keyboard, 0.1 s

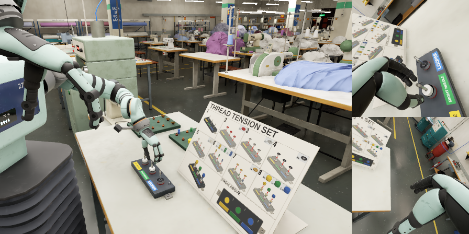R -154 112 292, 0 100 0, 99 0 -15, 81, tips 13 -10 103, 18 89 104, 3 90 105. L -91 460 748, 2 100 -2, -80 3 60, 26, tips 12 -20 104, 20 -58 105, 6 -59 105. Base. Camera 1336, 0 37 93, 100 1 0

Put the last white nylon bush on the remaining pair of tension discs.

L> d7 r4 w19 q1
